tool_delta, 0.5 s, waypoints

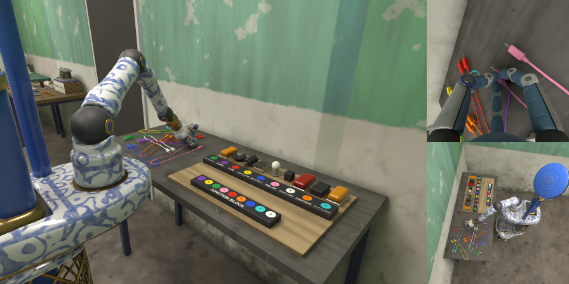R -108 537 1349, 45 76 47, -51 66 -55, 5, tips 0 -7 144, 11 4 146, -12 4 146. Base. Camera 558, 0 37 93, 100 -1 0

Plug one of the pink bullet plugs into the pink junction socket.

R496503504500500500495t500507495i485494492m515494492 B500500500
